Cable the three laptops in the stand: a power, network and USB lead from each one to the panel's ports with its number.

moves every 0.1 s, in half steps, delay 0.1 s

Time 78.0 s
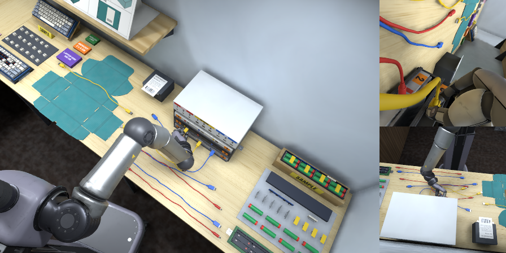C563 R509762375548552570417501556001t514531604i513551605m505538553r491536547e473673330

R512498516501498498500
hold
hold
hold
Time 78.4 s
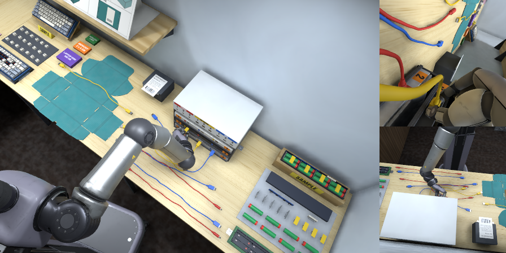C563 R509762375547552571416501555001t515531604i513551605m505538553r491536547e473673330

Rt502534481i507466480
hold
R507500508500502500500
R504500505
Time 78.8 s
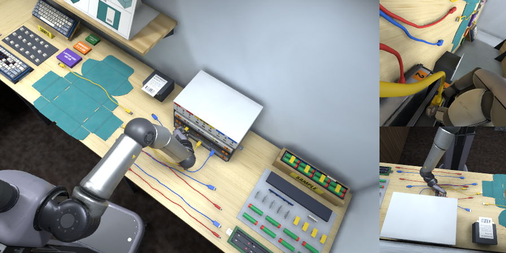C563 R510762376547552571416501555000t515532604i513552606m505538553r491536547e473673330

hold
hold
R497498501
R489500496t501532483i507466481
R485500494t500516493i503482493
